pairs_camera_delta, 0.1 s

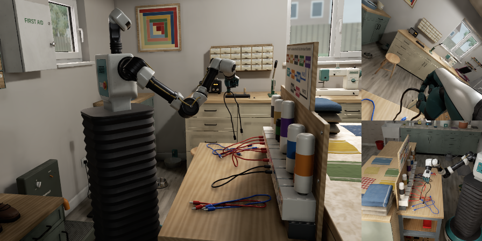R 289 -166 1797, 11 89 45, 28 -46 84, 0, tips 18 36 106, 19 50 108, 7 45 63, -10 42 56, -22 42 51. Base. Camera 593, -4 -97 -22

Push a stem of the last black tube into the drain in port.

position x=+0 y=+0 z=+0 grip=+1 thumb thumb_x=+4 thumb_y=+27 thumb_z=-21 index index_x=+6 index_y=-24 index_z=-22 middle middle_x=+0 middle_y=+0 middle_z=+0 ring ring_x=+0 ring_y=+0 ring_z=+0 little little_x=+0 little_y=+0 little_z=+0 | base forward=+0 left=+0 turn_left=+0.0
